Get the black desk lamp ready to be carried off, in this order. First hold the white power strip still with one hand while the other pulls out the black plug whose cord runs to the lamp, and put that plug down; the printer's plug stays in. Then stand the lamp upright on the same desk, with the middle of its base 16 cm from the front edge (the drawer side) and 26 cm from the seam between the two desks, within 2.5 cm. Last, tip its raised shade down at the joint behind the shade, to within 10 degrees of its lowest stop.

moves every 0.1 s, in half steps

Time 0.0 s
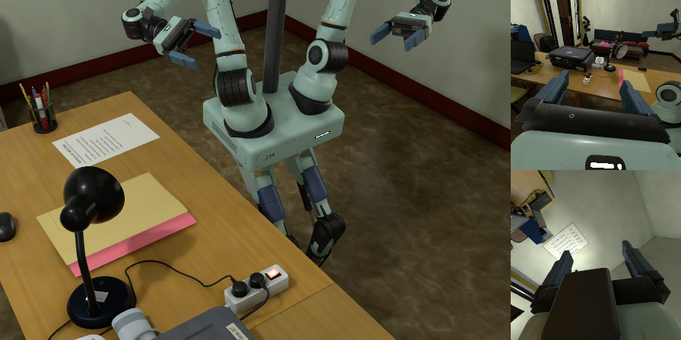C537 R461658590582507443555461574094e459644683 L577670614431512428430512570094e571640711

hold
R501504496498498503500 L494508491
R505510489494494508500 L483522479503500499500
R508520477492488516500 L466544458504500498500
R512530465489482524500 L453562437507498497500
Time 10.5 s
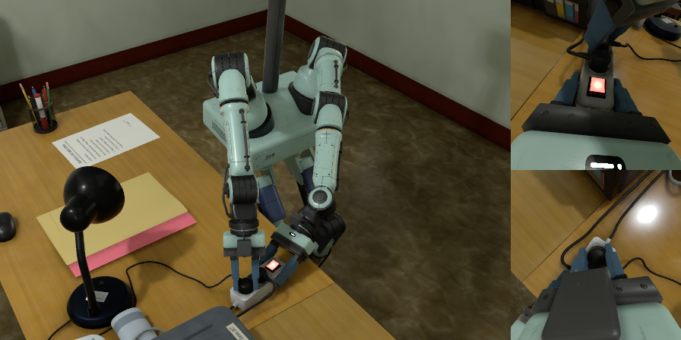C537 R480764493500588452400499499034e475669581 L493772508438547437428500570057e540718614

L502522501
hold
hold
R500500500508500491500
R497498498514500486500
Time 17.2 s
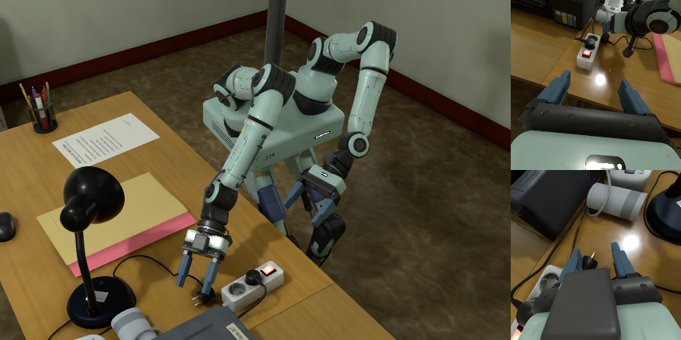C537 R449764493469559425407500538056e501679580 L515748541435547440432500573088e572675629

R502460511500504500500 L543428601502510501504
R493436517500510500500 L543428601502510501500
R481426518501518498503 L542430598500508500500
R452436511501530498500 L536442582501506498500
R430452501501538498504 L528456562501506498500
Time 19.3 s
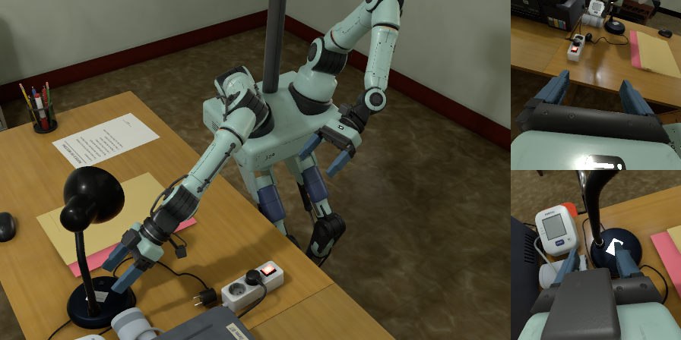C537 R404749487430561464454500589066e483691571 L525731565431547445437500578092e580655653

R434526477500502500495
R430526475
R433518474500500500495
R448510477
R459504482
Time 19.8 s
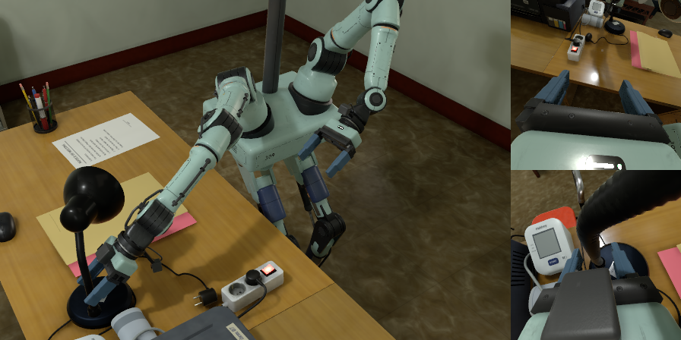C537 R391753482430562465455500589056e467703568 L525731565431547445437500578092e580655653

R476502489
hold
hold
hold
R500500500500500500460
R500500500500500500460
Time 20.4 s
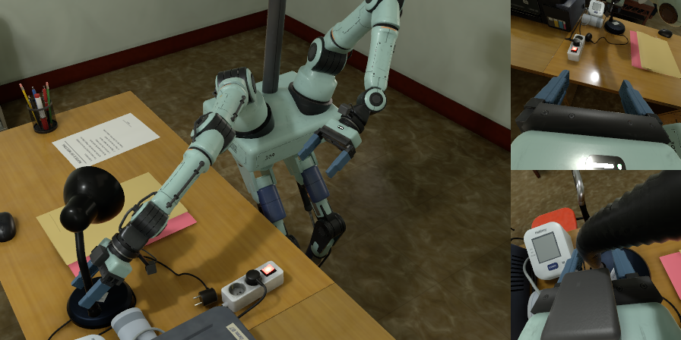C537 R388753481430562464455500589044e462706568 L525731565431547445437500578092e580655653

R500500500500500500460
R500500500500500500490
R499500502502500501490
R499500502503500502490
hold
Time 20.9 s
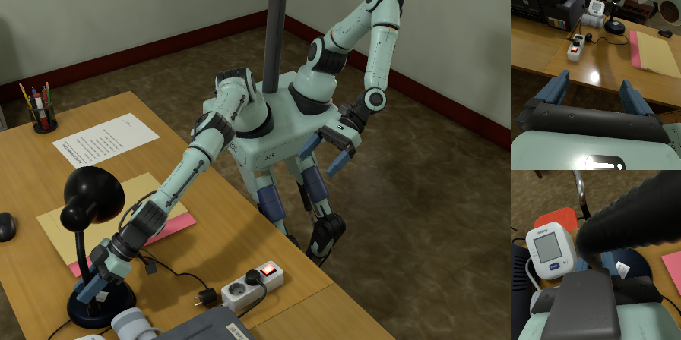C537 R388753480431562463455502589022e462705568 L525731565431547445437500578092e580655653

hold
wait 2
R499484504
R503468509
R508442517502498504500
R516424523501494503500
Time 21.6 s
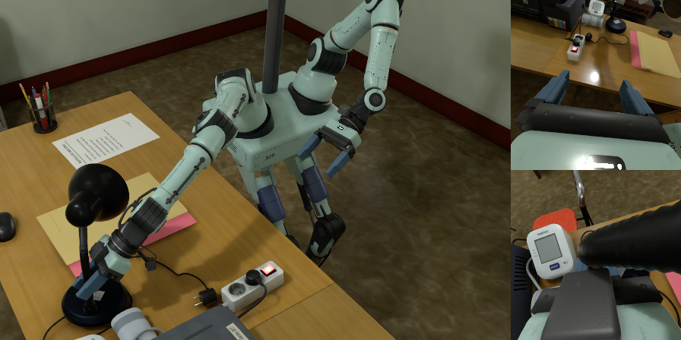C537 R388751481430562464455501589022e465701568 L525731565431547445437500578092e580655653

R529418539504486501500
R540426551504476501500 L502500501
R553440565503466499500
R560454572503460499500
R566462573503458499500
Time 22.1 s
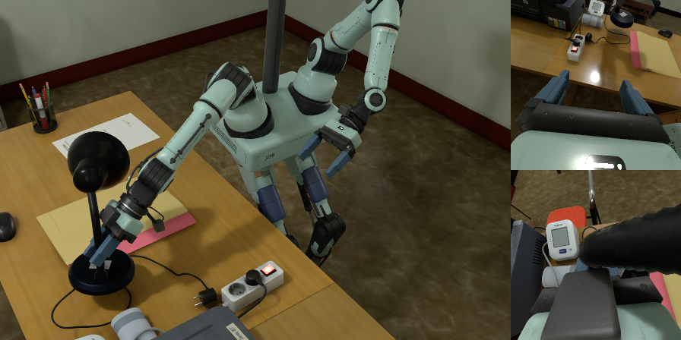C537 R397735493438561450438501578022e475673579 L525731565431547445437500578092e580655653

R566466571504456501500
R568472567504456501500
R569476563503454499500
R571482560503454499500
R570486554502456501500
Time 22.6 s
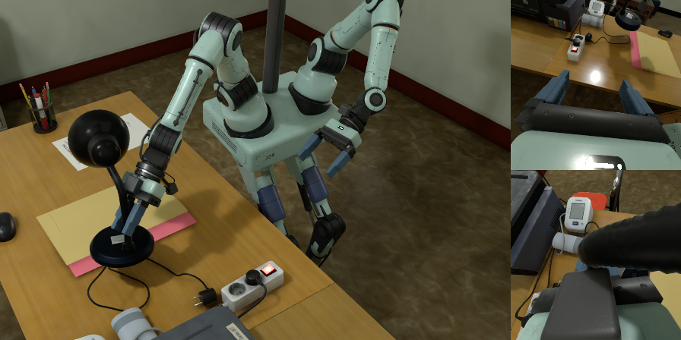C537 R412730508459561432415501552022e468650600 L525731565431547445437500578092e580655653

R564490545502462501500
R553492536502466501500
R545494530502470501500
R548498532502468501500e418492565 Le498498499
R556498538502464501500e408500576
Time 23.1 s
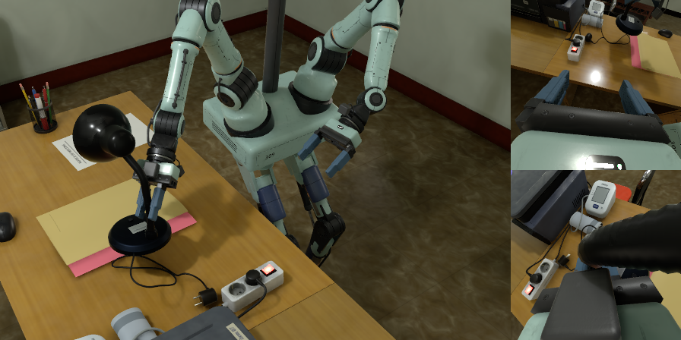C537 R424729517479561424404501527022e455643615 L525730565431547445437500578092e580654652

R565498543501460503500e408510583
R568492546499456502500
R572496546501454503500
R576498544501454503500
R571500545501454503500
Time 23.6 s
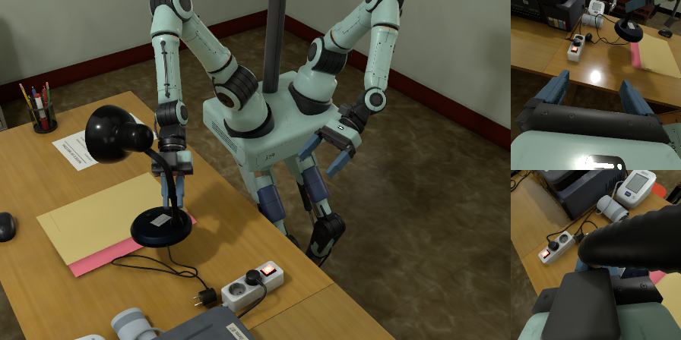C537 R440730527505561421400501495022e435647632 L525731565431547445437500578092e580654653

R571500545501454503500
R571502545501454503500
R572504543499454502500
R571506545499454502500
R569506544499456502500
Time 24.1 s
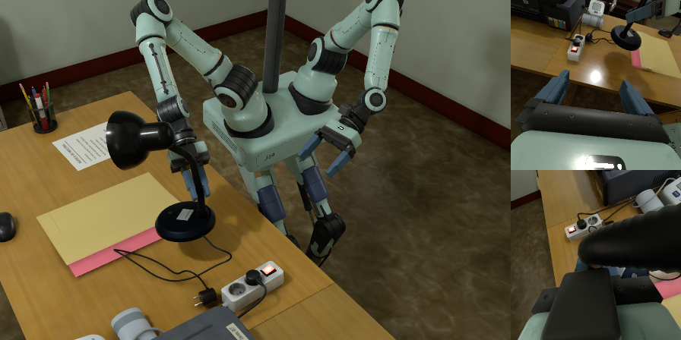C537 R456731538533561428409501460022e419657642 L525731565431547445437500578092e580654653

R571512541501456503500
R577522532501454503500
R579540519501458503500
R574556504499462502500
R558566496498474503500
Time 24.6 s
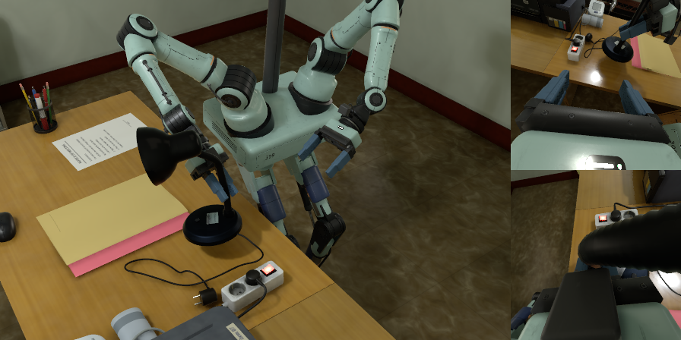C537 R473739544555561443427501432022e409669636 L525731565431547445437500578092e580654653

R536564493498486503500
R516556494
R508542496
R504530493
R504522493
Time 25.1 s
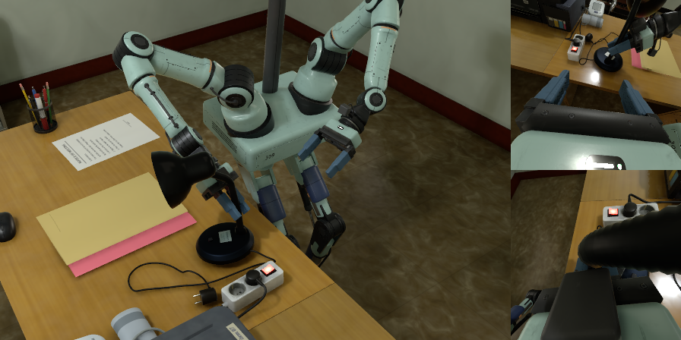C537 R479751542558561446432501427022e408675625 L525731565431547445437500578092e580654653

R502518497
hold
R499506502
hold
hold
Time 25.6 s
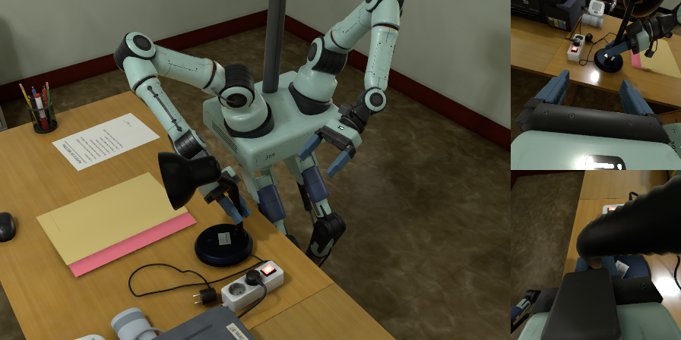C537 R480753541557562446432500427022e409674623 L525731565431547445437500578092e580654653

hold
hold
R499496502500500500500
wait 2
R500496500
hold
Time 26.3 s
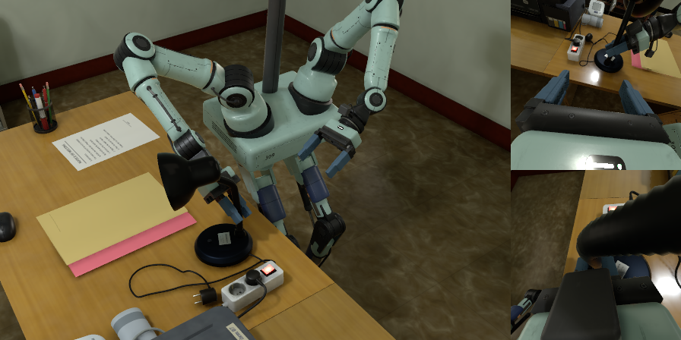C537 R480753541557562447432501427022e409675623 L525731565431547445437500578092e580654653

R501500498497500501536
hold
hold
R499502502
hold
hold
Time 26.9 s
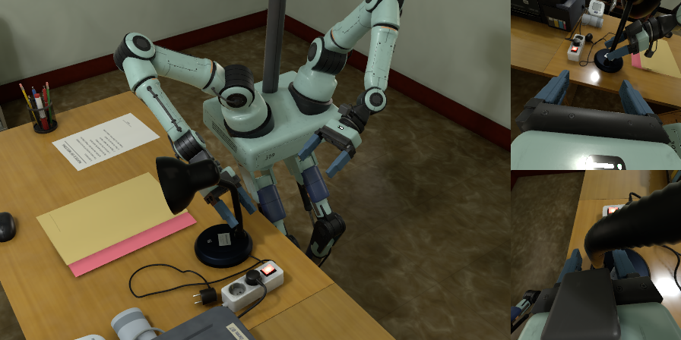C537 R480753541557562446432500427058e409675623 L525731565431547445437500578092e580654653

R494498508
R483492522
R470482538
R459468550
R457452553502496501496
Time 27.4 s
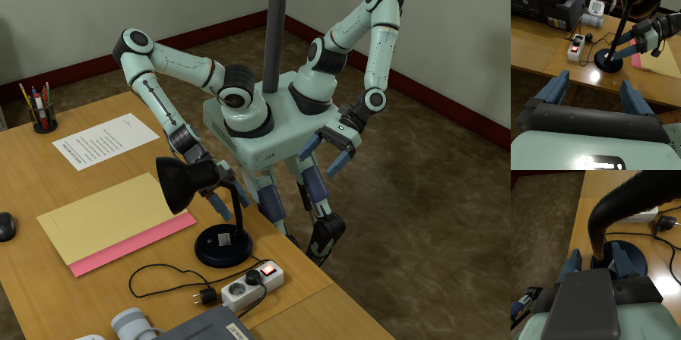C537 R475750547557562446432500427058e406675632 L525731565431547445437500578092e580654653

R461432551504492505500
R470414545506488509496
R478398536508486513500
R483388529510484514495
R482382524510482514500
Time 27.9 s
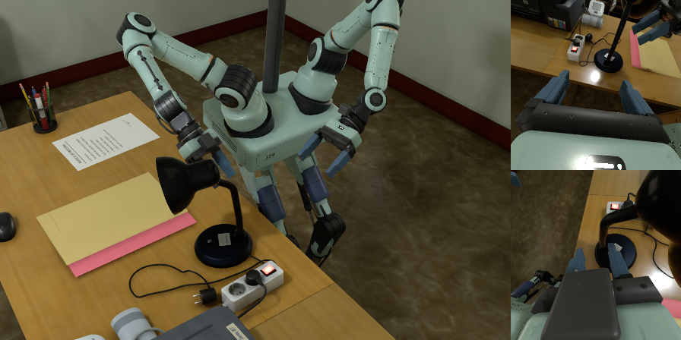C537 R468731556556568454438498422045e407670650 L525731565431547445437500578092e580654653

R477382516510482514495
R469384503510482514500
R460388488511482512495 L491498496501502503495
R451396469509484511500 L471494485498506506500
R444404455508486510495 L443488474498512511483
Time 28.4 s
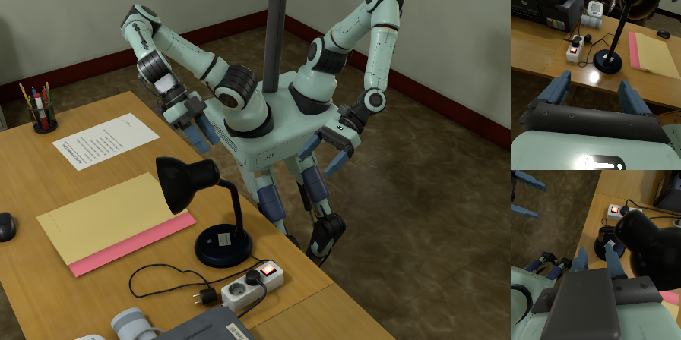C537 R461708557554577465448498415035e411665649 L525730565431546445438500578087e580655652

R436416440508488510500 L411482460496518514500
R433424431506488509496 L390478453495522518488
R430430424506488509500 L379476447494524520500
R431444420504490508500 L379482447495524521494
R435468413504492508500 L378492449495522518500
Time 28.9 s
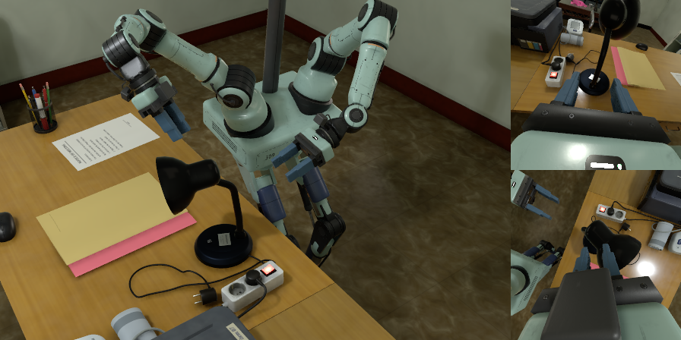C537 R445688541551582475457500410026e418661627 L500726554416534457453495588057e572664637

R446494416504494508500 L388502456496518517500
R464516428503494507500e530528402 L408510465497512512500
R480522451502496504497e522524438 L439510476
R493516474 L469506489498502503500
R497506491
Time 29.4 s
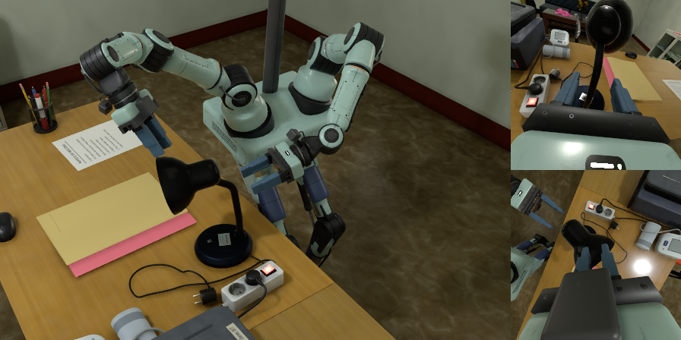C537 R437690527549585480461501408023e424666608 L482727546410526464461494592058e563675626

hold
hold
hold
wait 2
L486504496
L469508489500502500496
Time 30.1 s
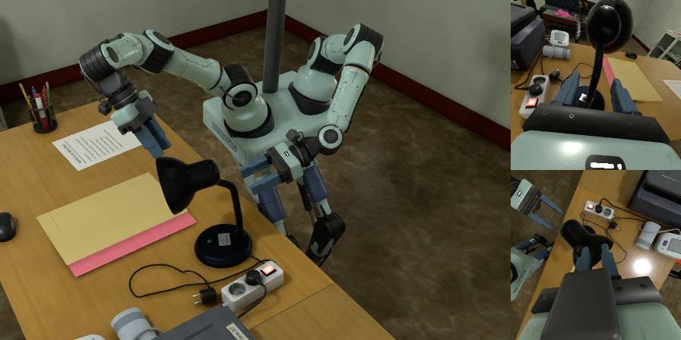C537 R437690527549585480461500408023e424667607 L481728546410526464461494592058e562675626

L451514484
L446516480500502500492
L449516483
L460512485
L477508492
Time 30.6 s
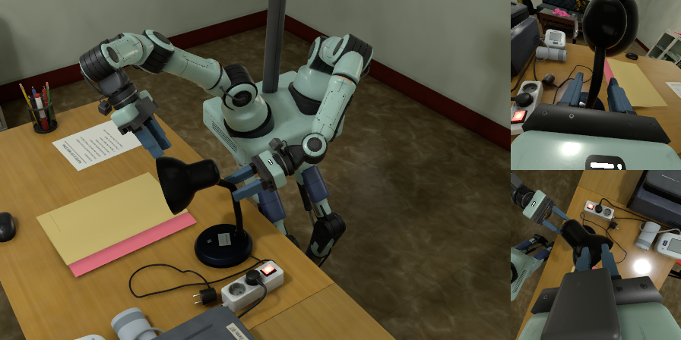C537 R437690527549585480461500408023e424667607 L471731542410526465463494593046e554681622

R500502500 L491502496500500500460
R494514501500502500500 L498500499500500500460
R486528503500504500500 L500498500500500500482
R486534503
R490532501
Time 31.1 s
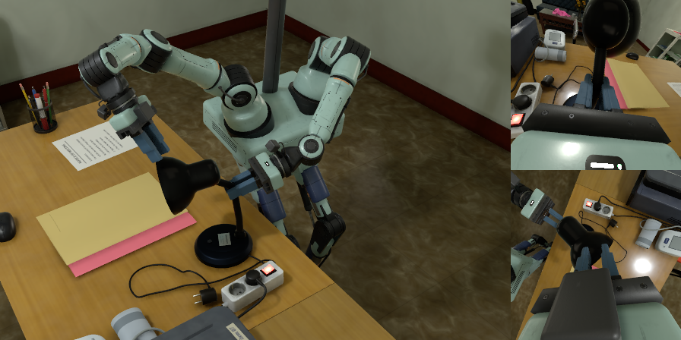C537 R435694527548585479459500409023e422667610 L469731542410526465463494593017e553682621

R492528497
R489528495
R484530494
R482534495
R480542494
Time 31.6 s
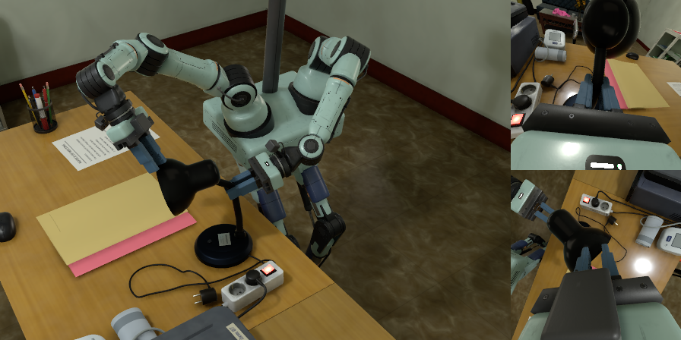C537 R433700526548585479460500409023e420670610 L469731542410526465463494593017e553682621

R480548494
R484552494
R489554495
R492556497
R494556498
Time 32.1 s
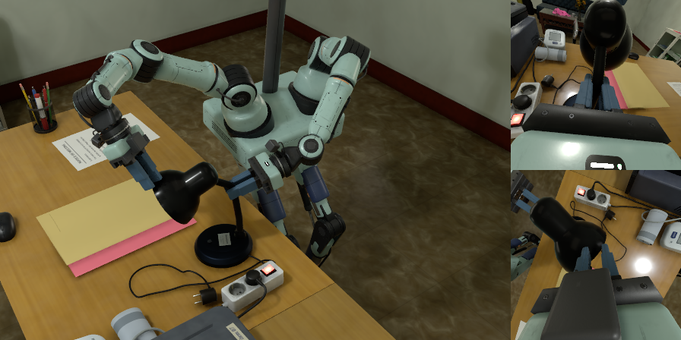C537 R429711525548585479459500409023e416675610 L469731542410526465463494593017e553682621

R500556500
R503554502
R506554502
R509552504
R511550505
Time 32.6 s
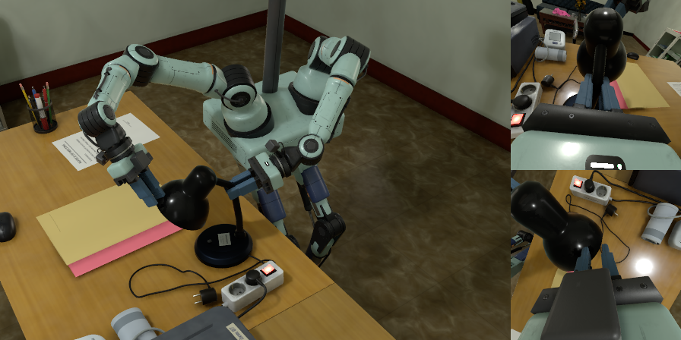C537 R430723525548585479460500409023e412678612 L469731542410526465463494593017e553682621

R513546506
R512538503
R509528504
R506516502
hold
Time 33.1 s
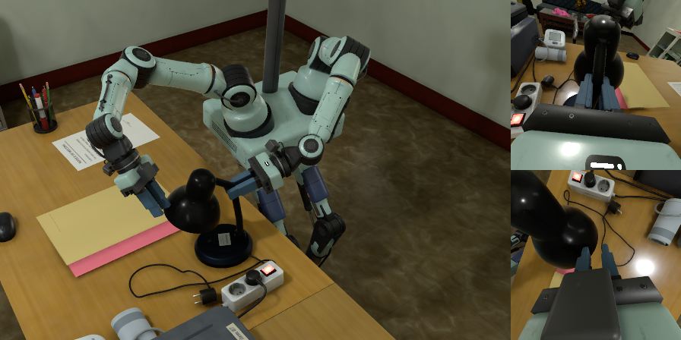C537 R432732526548585479459500409023e410680613 L469731542410526465463494593017e553682621

R502502501
hold
hold
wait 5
R482488498 L500496500502500501540
R465476495498502499511 L504496501502500501540
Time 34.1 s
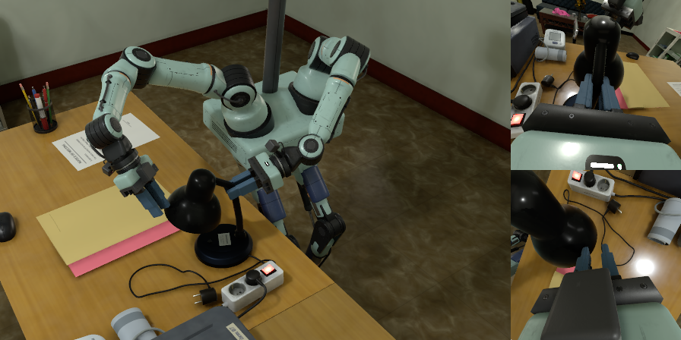C537 R432732526548585479459500409023e410680613 L469731542410526466463494593017e553682621

R446460505497506498500 L519492508500500500540
R438448521496510495524 L540492515500500500524
R439440548494520491500 L565484525e545466523
R445436574492528487524 L586480534500500500517e555458532
R451436590491532484500 L600480541500500500500e565454539
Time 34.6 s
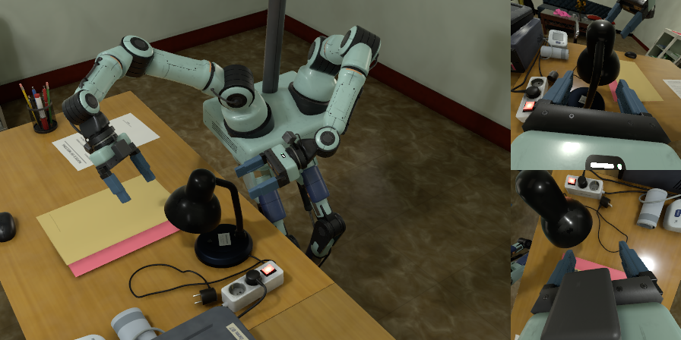C537 R418719535550581468447499415082e408677623 L482727546410526465463494593079e560676625

R455436592490532483511 L605482544500500500510e568458543
R463446576490528486500 L610484545e565460546
R472460556492522490500 L610488545500500500505
R485476533 L594490539
L571492531
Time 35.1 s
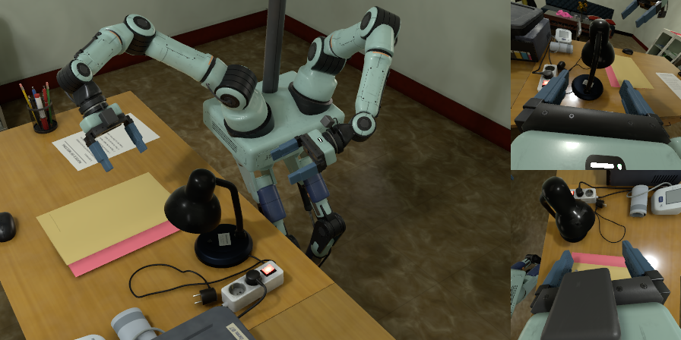C537 R411709549549574455433499426094e407671645 L505724556410525465462494592094e575667636

R499498502501500498500 L539496517
R498502499
hold
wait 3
R500500500 L500500500
hold
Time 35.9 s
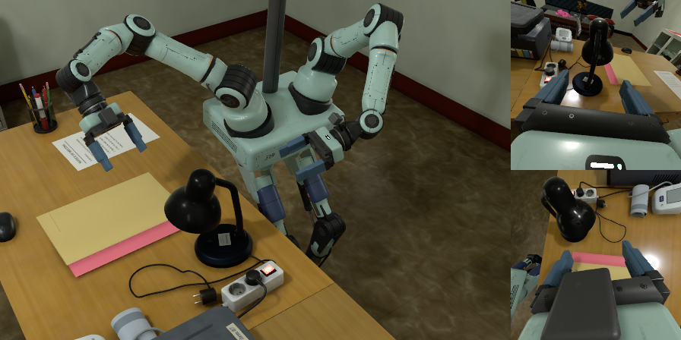C537 R411709549550574455433500426094e407671645 L508724558410526465462494593094e577666638

L500502500
hold
hold
hold
hold
hold
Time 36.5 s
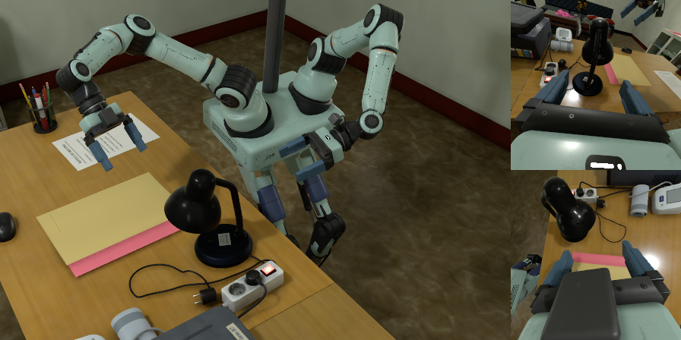C537 R411709549550574455433500426094e407671645 L508724558410526465462494592094e577666638

hold
hold
hold
hold
